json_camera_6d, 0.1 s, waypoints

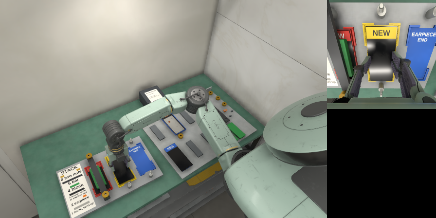R -200 254 1088, -4 68 73, 86 -34 37, 53. Base. Camera 1021, 4 -68 -73
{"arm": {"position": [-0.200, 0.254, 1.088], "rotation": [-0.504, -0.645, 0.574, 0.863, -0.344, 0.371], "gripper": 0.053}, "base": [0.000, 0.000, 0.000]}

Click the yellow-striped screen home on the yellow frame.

{"arm": {"position": [-0.200, 0.255, 1.089], "rotation": [-0.504, -0.645, 0.574, 0.863, -0.343, 0.371], "gripper": 0.046}, "base": [0.000, 0.000, 0.000]}
